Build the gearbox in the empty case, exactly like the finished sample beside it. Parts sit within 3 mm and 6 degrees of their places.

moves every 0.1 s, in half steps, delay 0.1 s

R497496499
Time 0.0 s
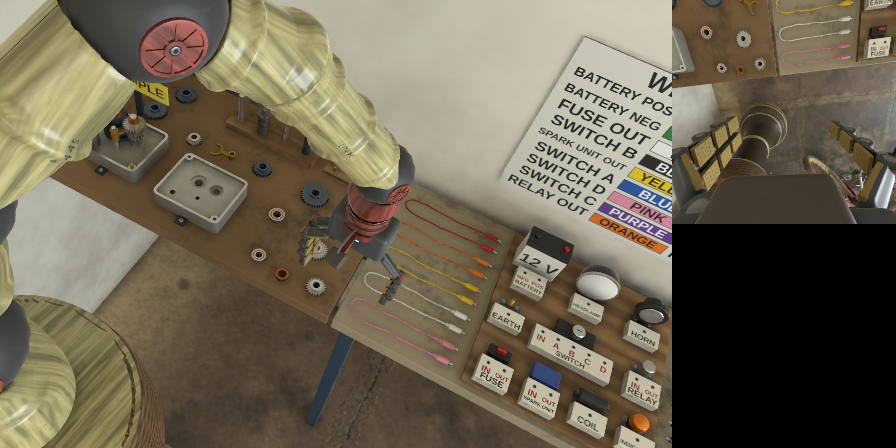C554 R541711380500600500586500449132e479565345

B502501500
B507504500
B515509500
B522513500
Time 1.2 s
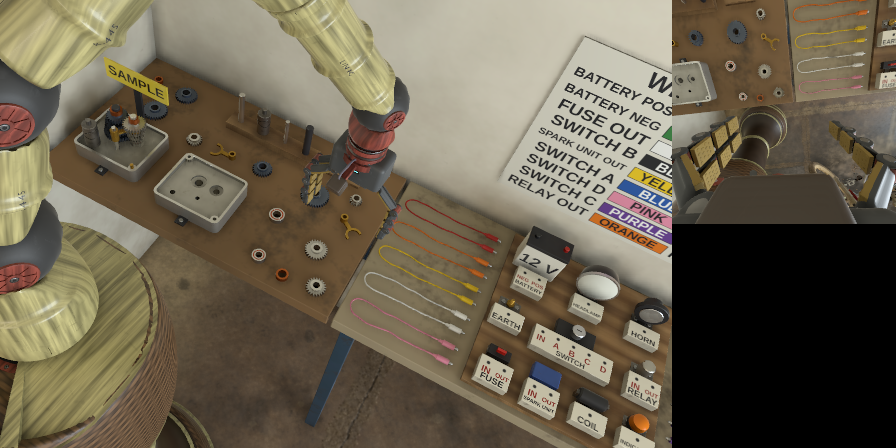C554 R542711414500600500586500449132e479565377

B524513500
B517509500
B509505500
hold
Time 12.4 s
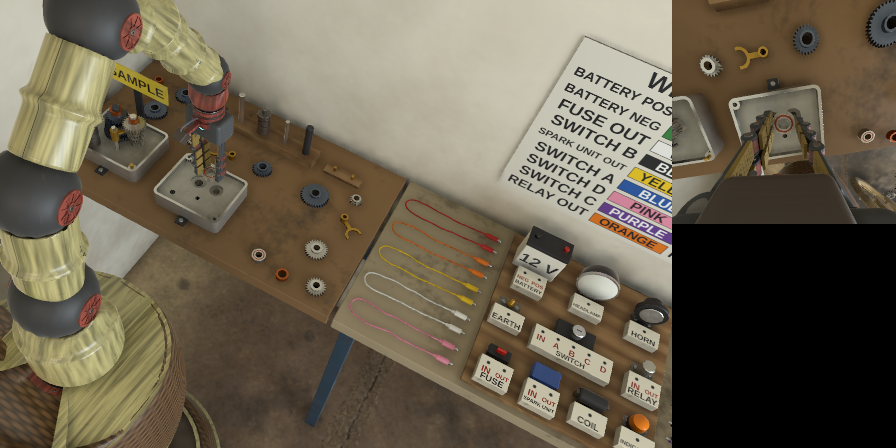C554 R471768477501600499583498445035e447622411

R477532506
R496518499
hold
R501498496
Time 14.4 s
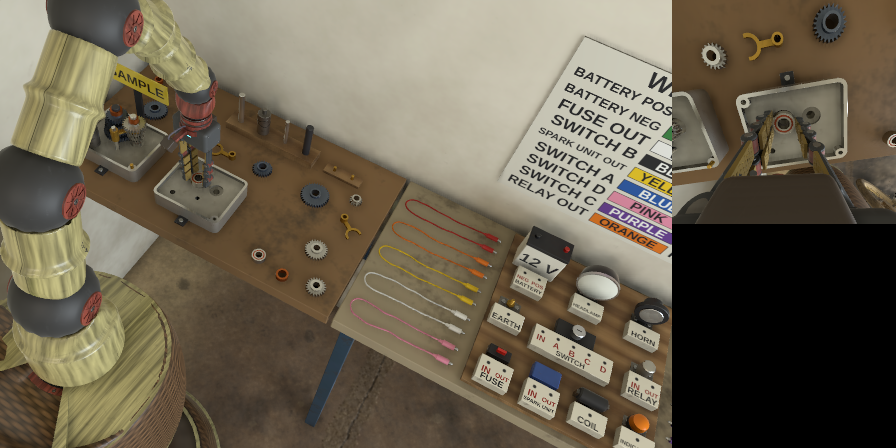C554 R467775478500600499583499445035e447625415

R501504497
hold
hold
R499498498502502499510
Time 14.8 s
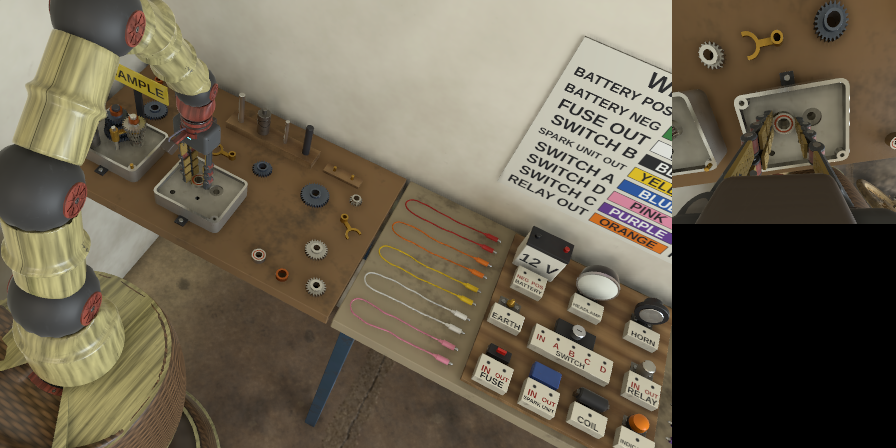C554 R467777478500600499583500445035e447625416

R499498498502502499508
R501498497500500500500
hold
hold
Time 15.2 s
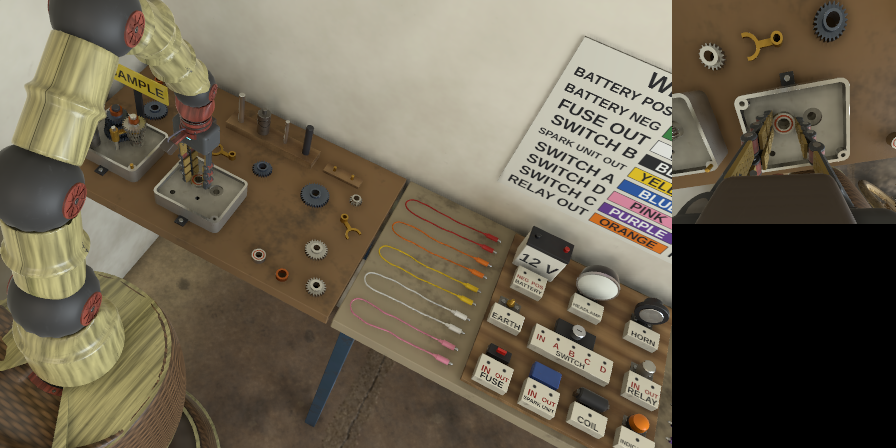C554 R467777478500600500583500444035e447625415

hold
hold
R499490496
R501478496500500500505
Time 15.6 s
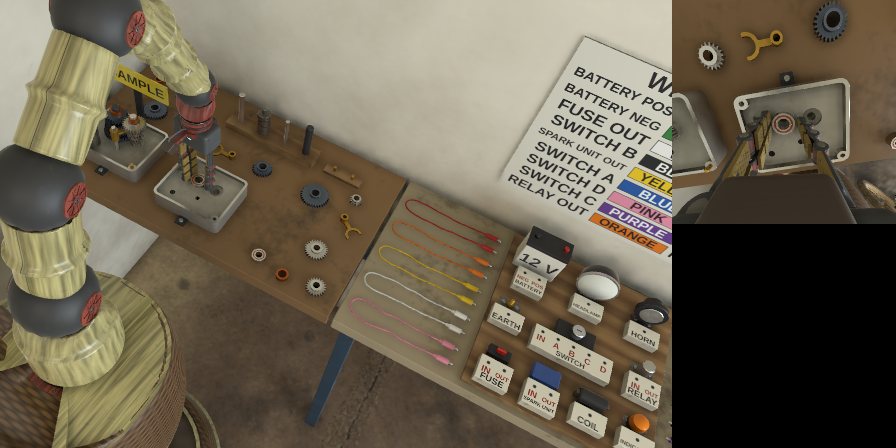C554 R467777478500600500583500444043e447626416

R510462486500504500500
R527450469500508500500
R546450448500512500500
R561460430500516500500
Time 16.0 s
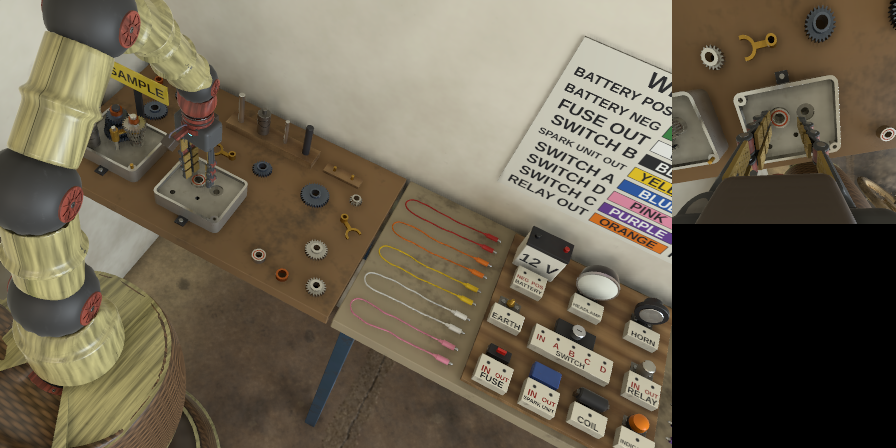C554 R470771475500600500581499442043e447622410

R567476420500520500500
R571486418500522500500
R571494418500522500500
R571498418497522499500
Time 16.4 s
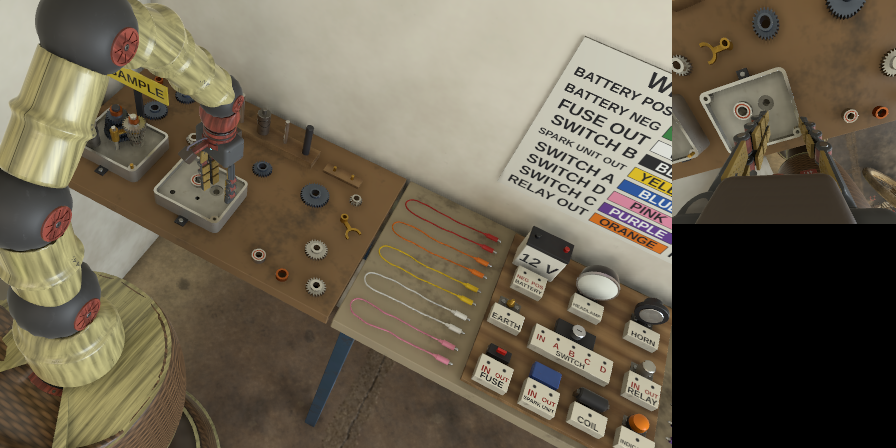C554 R484765458500600501572501430048e451617396

R571504416497522499500
R573510418499522498500
R567522424499518498500
R556534434497514499500
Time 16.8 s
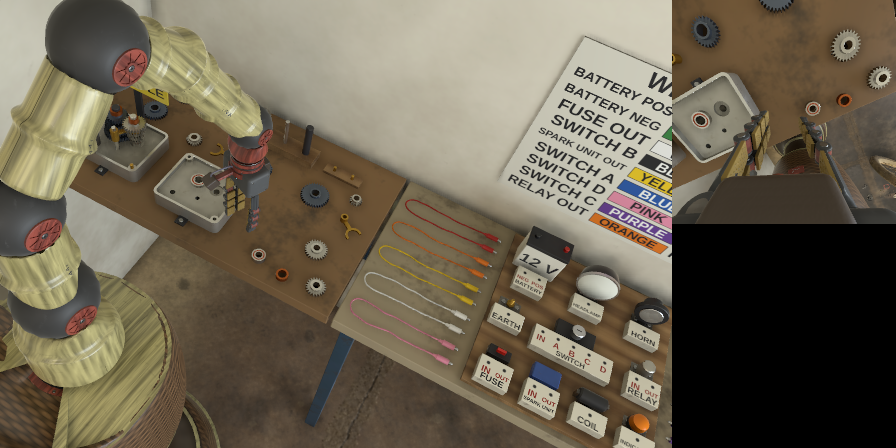C554 R499766442499600501560501420048e456617391

R537540453497510499500
R519534476499506498500
R506522492499504498500
hold
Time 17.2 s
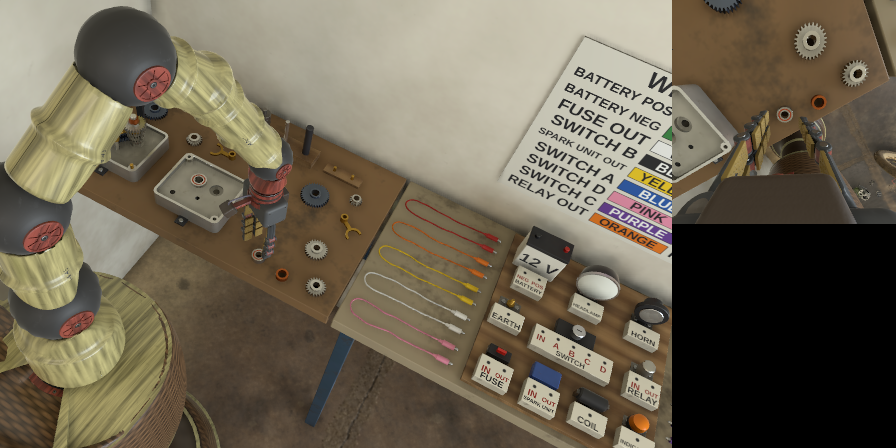C554 R506774434499600501555501417048e462620392

R499498498
hold
hold
R500504500
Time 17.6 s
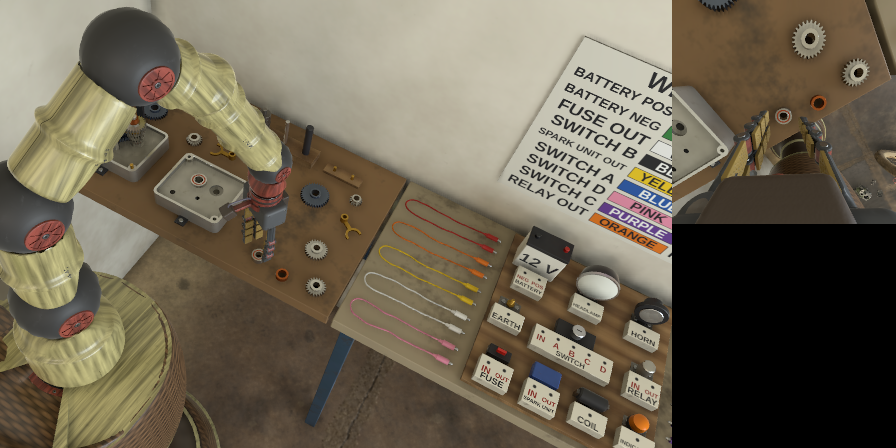C554 R506774434500600500555500416048e462620392

R500510500
R499522498
R501530497
R499532498
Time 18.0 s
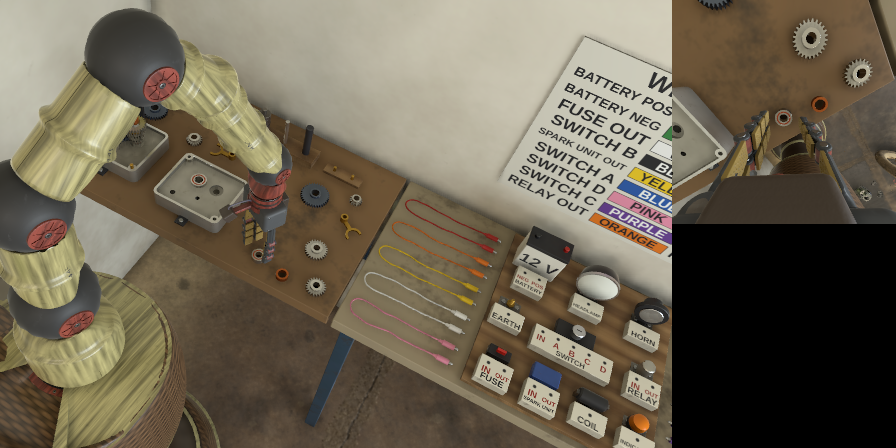C554 R506777434500600500555500416048e463621394

R500522500
R499512498
hold
hold
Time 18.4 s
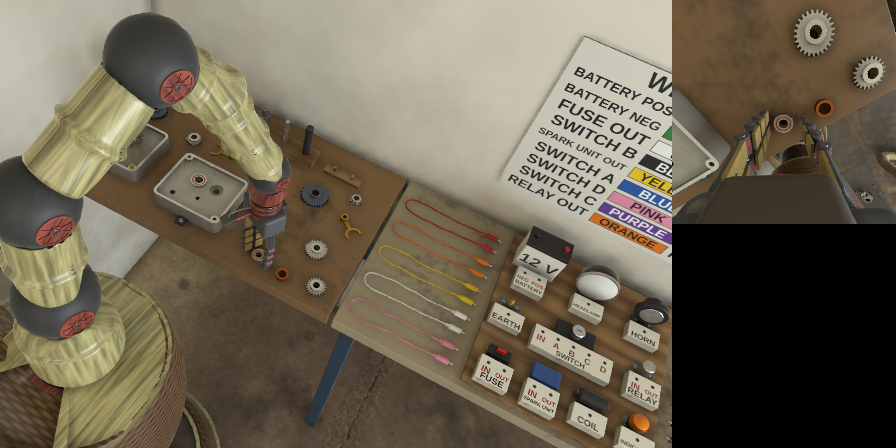C554 R506783434500600500555500416048e467624397

R499496498500500500460
R499498498500500500460
R500498500500500500460
hold
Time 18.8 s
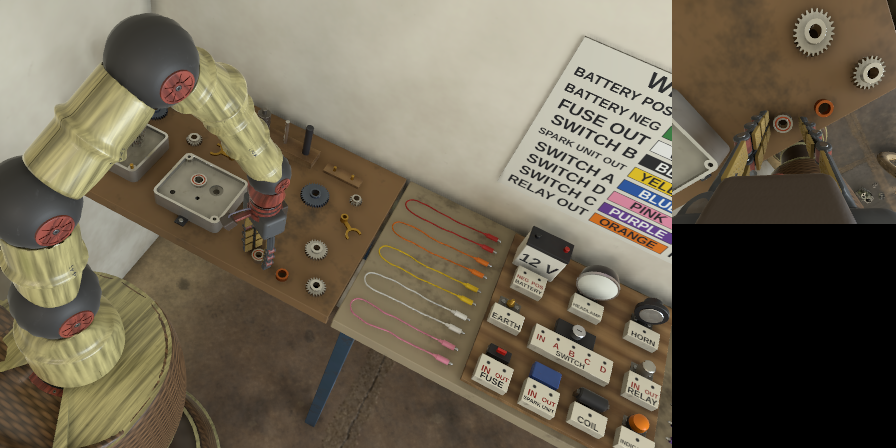C554 R506783434500600500555500416048e467624397

hold
hold
hold
R497496499500500500460
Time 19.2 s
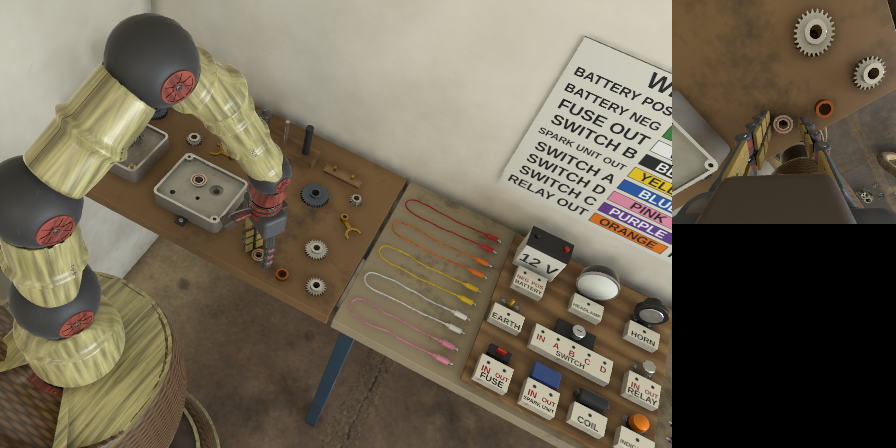C554 R506783434500600500555500416042e467624397

R497496499500500500462
hold
hold
hold
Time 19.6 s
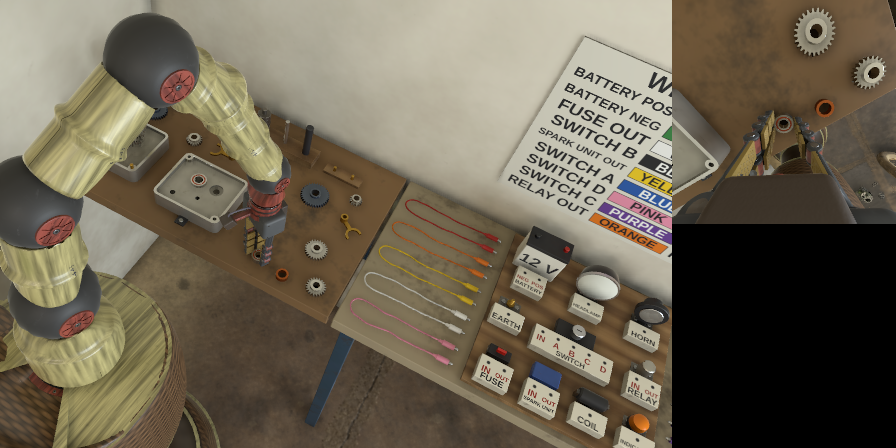C554 R506783434500600500555500416030e467624397

hold
hold
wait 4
R498486501
R495472504500504500500
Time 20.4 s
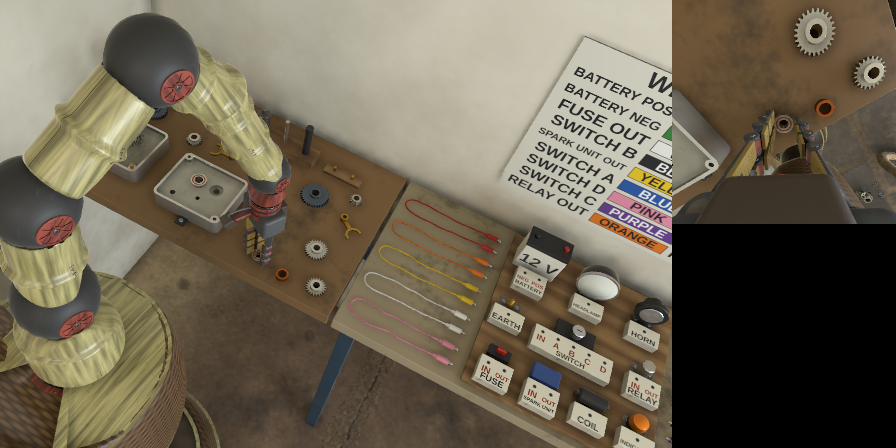C554 R506783434500600500555500416030e467624397

R483452519502514499500
R470442536500522500500
R455444560500532500500
R445456574500540500500
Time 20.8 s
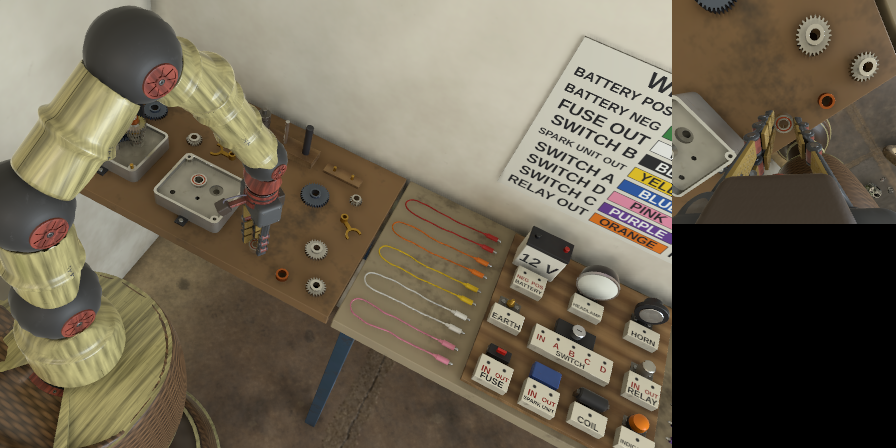C554 R502773439500600500545500411030e459619394

R440466582500546500500
R438474585501548502500
R436482585501548504500
R436492584503546503500
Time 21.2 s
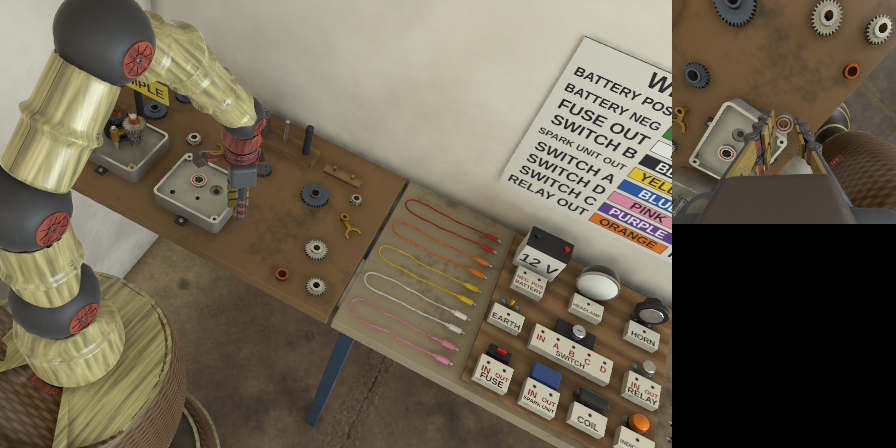C554 R491767454501600499518499402030e453618398

R443510575503538501500
R453526561503530501500
R473532537503520501500
R488528515503510501500
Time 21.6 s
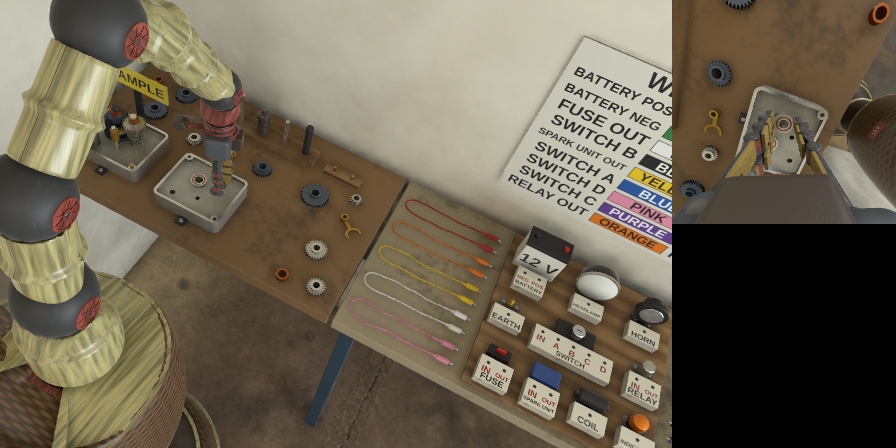C554 R479770472500600499489499401030e451623409

R498516501503504501500
hold
hold
hold
